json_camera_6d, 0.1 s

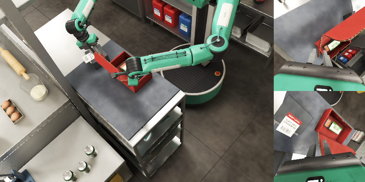R -227 -217 1435, 45 55 70, 89 -19 -42, 25. L -29 -58 1307, -9 23 97, -7 -97 22, 25. Base. Camera 2161, -14 -51 -85
{"right": {"position": [-0.227, -0.217, 1.435], "rotation": [0.098, -0.811, 0.577, 0.890, -0.188, -0.416], "gripper": 0.025}, "left": {"position": [-0.029, -0.058, 1.307], "rotation": [-0.994, 0.048, -0.101, -0.070, -0.972, 0.225], "gripper": 0.025}, "base": [0.000, 0.000, 0.000]}

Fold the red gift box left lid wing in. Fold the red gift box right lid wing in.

{"right": {"position": [-0.226, -0.216, 1.437], "rotation": [0.099, -0.811, 0.577, 0.890, -0.188, -0.416], "gripper": 0.000}, "left": {"position": [-0.029, -0.058, 1.309], "rotation": [-0.994, 0.049, -0.102, -0.070, -0.972, 0.224], "gripper": 0.000}, "base": [0.000, 0.000, 0.000]}
